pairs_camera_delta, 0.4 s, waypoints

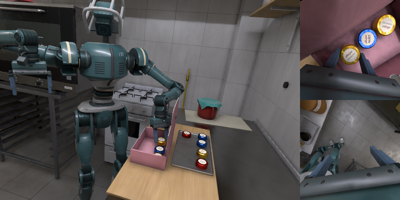R -486 -37 721, -10 95 31, -85 8 -52, 110. L 59 212 924, 1 100 9, -87 6 -48, 54. Base. Camera 529, 10 -95 -31

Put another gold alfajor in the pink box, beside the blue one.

L: position x=+0 y=+13 z=+3 rotation rx=-0.1 ry=+0.1 rz=-0.1 grip=-1 | base forward=+0 left=+0 turn_left=+0.0
